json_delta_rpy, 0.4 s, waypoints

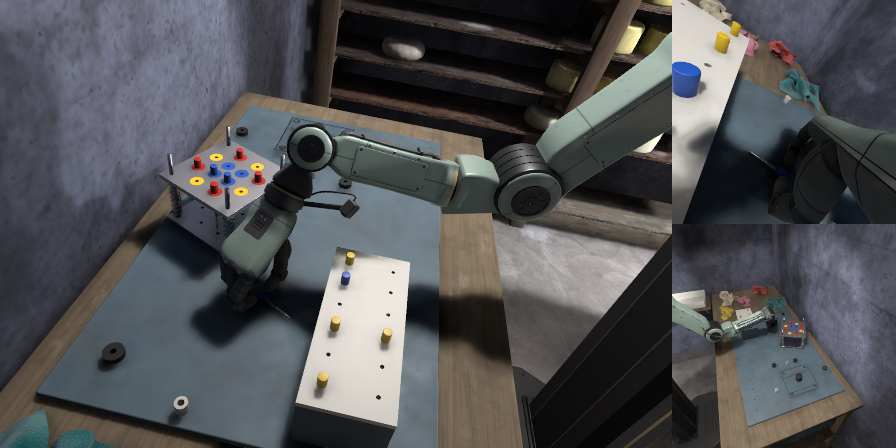R 687 199 898, 0 0 -100, 48 88 0, 11, tips 22 35 129, 23 78 131, 8 52 89, -14 49 80. Base. Camera 547 664 1493, 5 -75 -66, -98 -17 12

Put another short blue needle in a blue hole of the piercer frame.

{"arm": {"position": {"x": 0.1, "y": 0.0, "z": -6.9}, "rotation": {"roll": 0.0, "pitch": -0.1, "yaw": 0.0}, "thumb": {"thumb_x": 0.0, "thumb_y": 0.9, "thumb_z": 0.0}, "index": {"index_x": 0.0, "index_y": -1.0, "index_z": 0.0}, "middle": {"middle_x": 0.0, "middle_y": 0.1, "middle_z": -0.7}, "ring": {"ring_x": 0.0, "ring_y": 0.0, "ring_z": 0.1}}}
